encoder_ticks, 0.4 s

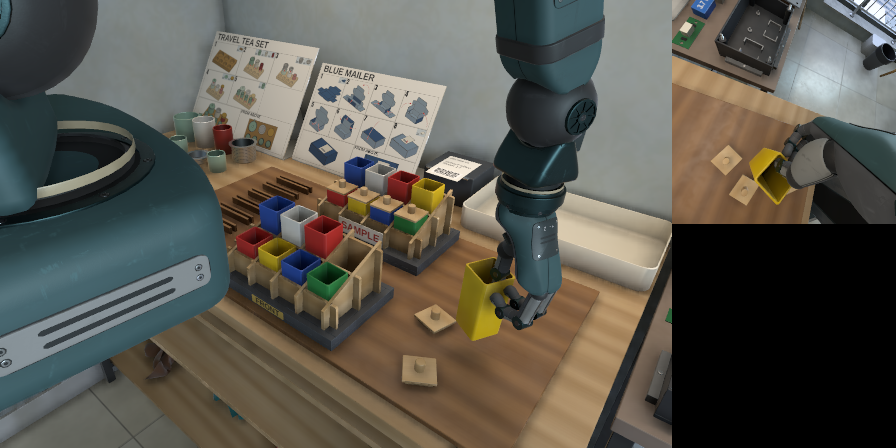R joints 20 44 117 18 87, 473 -110 138, 17 58 -80, -22 -77 -60, 0, tips 19 52 119, 22 64 104, 4 66 112. Torso joints 748. Base. Camera 19 -326 498, 57 64 -51, 75 -67 0
2270,2553,3380,2258,3033,0,19,52,119,22,64,104,4,66,112,748,0,0,2048

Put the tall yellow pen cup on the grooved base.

2158,2442,3464,2293,3002,0,19,61,115,22,63,104,5,65,111,748,0,0,2048
